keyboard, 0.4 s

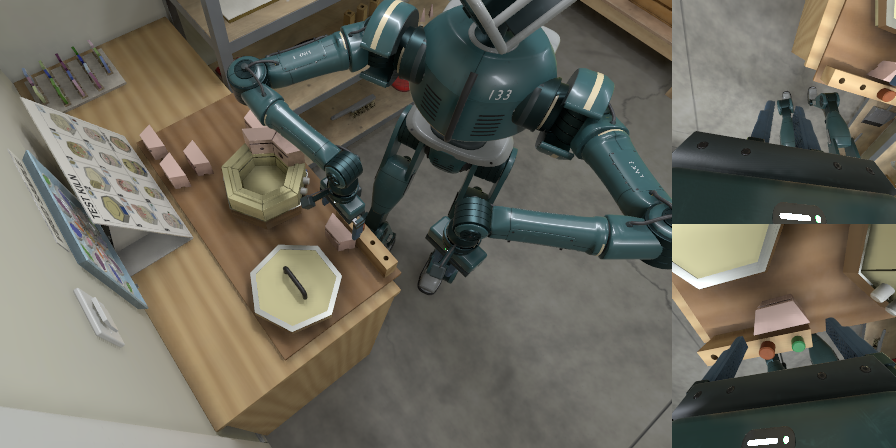R 28 962 513, 0 100 0, -61 0 80, 110. L 246 880 356, 0 100 -1, -64 0 77, 27. Base. Camera 1872, 1 89 46, 100 -2 0

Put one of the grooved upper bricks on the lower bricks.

R> d4 f15 s4 q1
